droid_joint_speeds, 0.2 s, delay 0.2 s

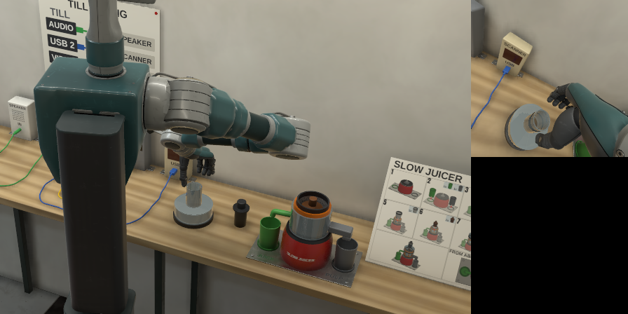R joints 49 47 -87 116 16 -89 107, 457 -150 905, 1 0 -100, 86 -51 1, 66, tips 14 6 124, 21 87 125, 4 87 125, -13 88 122, -27 86 110. Torso joints 837. Base. Camera -1188 -296 1989, 85 1 -52, 5 -100 6

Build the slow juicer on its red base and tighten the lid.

[-0.13, -0.05, -0.04, -0.21, -0.14, 0.18, 0.04, 0.31, 0.000, 0.000, 0.000, 0.000, 0.000, 0.000, 0.000, 0.000, 0.000, 0.000, 0.000, 0.000, 0.000, 0.000, 0.000, 0.000, 0.000, 0.000, 0.00]
